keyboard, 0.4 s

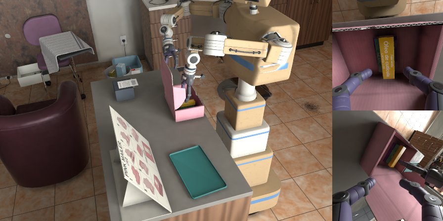R -14 885 1548, 11 64 -76, 60 -65 -46, 44, tips 0 -31 146, 0 30 147. L 49 954 1370, -18 98 -3, 22 1 -98, 57, tips 0 37 146, 0 -37 146. Base. Camera 1924, -3 61 79, 100 5 0

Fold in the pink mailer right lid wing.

R> a8 r11 s21 k5 e10 l13 x1 L> d10 r7 s13 i3 e14 j5 x1 index 0 1 0
